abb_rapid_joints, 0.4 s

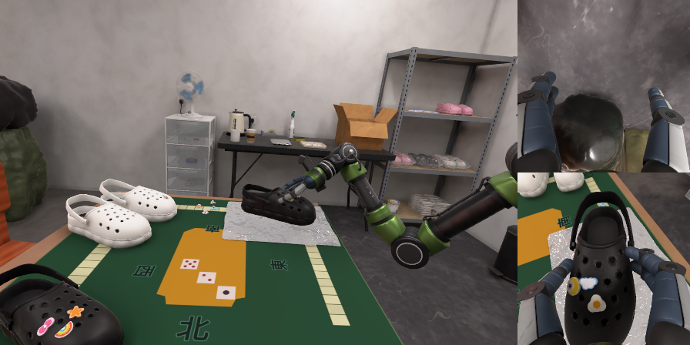R joints 37 28 112 -126 99 -99, 634 -480 855, 73 -23 -64, -30 -96 0, 76, tips 0 -52 145, 12 37 146, -12 44 146. L joints 0 26 45 0 -99 0, 564 220 373, 20 0 -98, -98 0 -20, 126, tips 0 75 145, 12 -74 147, -12 -74 147. Torso joints 336. Camera 777 384 1192, -6 -95 -29, -100 3 8
T_ROB_R: MoveAbsJ [36.9,27.7,112.0,-125.6,98.7,-99.1], vmax, fine, tool0;
T_ROB_R: g_MoveTo 76.1;
T_ROB_R: Set_thumb [0.0,-52.4,145.3];
T_ROB_R: Set_index [11.5,37.1,146.3];
T_ROB_R: Set_middle [-11.5,44.4,146.3];
T_ROB_L: MoveAbsJ [0.0,25.6,44.9,0.0,-98.6,0.0], vmax, fine, tool0;
T_ROB_L: g_MoveTo 126.1;
T_ROB_L: Set_thumb [0.0,75.2,145.4];
T_ROB_L: Set_index [11.5,-74.1,146.5];
T_ROB_L: Set_middle [-11.5,-74.1,146.5];
Set_torso [336.0];

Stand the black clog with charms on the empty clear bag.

T_ROB_R: MoveAbsJ [38.5,24.7,110.8,-125.0,97.4,-103.0], vmax, fine, tool0;
T_ROB_R: g_MoveTo 61.1;
T_ROB_R: Set_thumb [0.0,-18.6,141.0];
T_ROB_R: Set_index [11.5,15.2,142.1];
T_ROB_R: Set_middle [-11.5,13.0,140.3];
